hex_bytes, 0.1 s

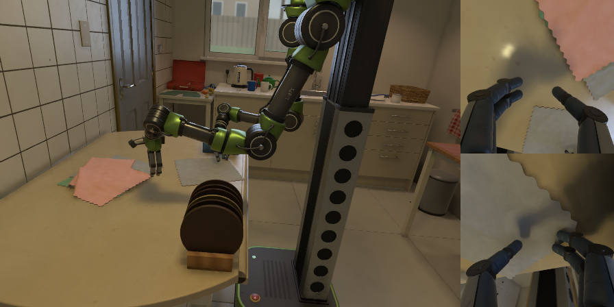R -9 540 1322, 14 96 -25, 47 16 87, 51, tips 0 -33 146, 12 39 147, -12 31 147. L -264 462 983, -5 99 9, -44 -10 89, 46, tips 0 33 146, 12 -31 147, -12 -31 147. Base. Camera 1342, 2 36 93, 100 -6 0

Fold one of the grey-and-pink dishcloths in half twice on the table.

7D87CA7CA7E48087AA76D80080080080080080080080080076686881F80A7F180F8E7800800800800800800800800800800800800
